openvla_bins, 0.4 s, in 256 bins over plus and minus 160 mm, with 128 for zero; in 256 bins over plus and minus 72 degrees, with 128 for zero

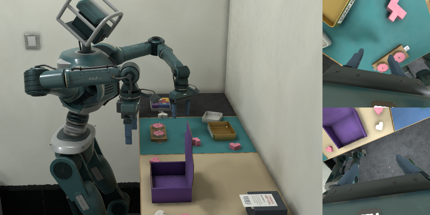R -100 85 1539, 0 94 35, -9 35 -93, 110. L 93 31 2225, -1 93 36, -78 22 -59, 70. Base. Camera 929, 0 -93 -36

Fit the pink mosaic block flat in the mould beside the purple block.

128 128 128 128 128 128 255 157 166 64 128 151 137 170 128 128 128
